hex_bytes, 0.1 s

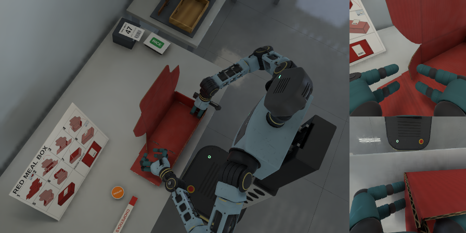R 292 1573 669, -6 99 -13, -51 -15 -85, 4, tips 19 -10 106, 19 10 107, -19 11 107, -19 -9 107. L 50 1510 429, -49 46 74, 85 10 51, 29, tips 19 22 109, 19 -23 109, -19 -22 109, -19 22 109. Base. Camera 1594, 10 92 37, 99 -11 0

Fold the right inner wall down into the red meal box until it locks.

800800800800800800FFF8007F680C8008088128007FB814800802811800800800800800800BE8800800800800800800800800800800800800800800800
